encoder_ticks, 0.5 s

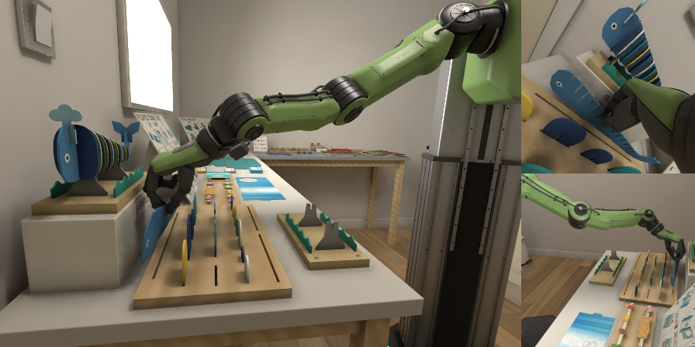R joints 28 50 44 -55 46, 449 -741 87, -13 -26 -96, 38 -90 19, 0, tips 16 42 124, 21 55 124, 4 54 123, -10 40 66. Torso joints 742. Base. Camera 904 -457 250, -96 -22 -18, -23 97 3
2364,2615,2546,1425,2576,0,16,42,124,21,55,124,4,54,123,-10,40,66,742,0,0,2048

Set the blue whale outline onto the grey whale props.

2363,2614,2544,1428,2577,1,17,58,117,20,47,121,4,48,120,-10,40,66,759,0,0,2048
